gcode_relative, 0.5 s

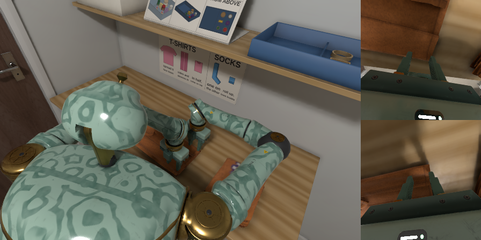R 523 -147 47, 0 -1 -100, -42 -91 1, 38. L 395 -85 48, 0 0 -100, -42 -91 0, 42. Base. Camera -62 -212 732, 72 17 -67, 27 -96 4

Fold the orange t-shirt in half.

T1 G91 G1 X2.1 Y3.2 Z-19.0
T2 G91 G1 X-2.5 Y-2.4 Z-19.2
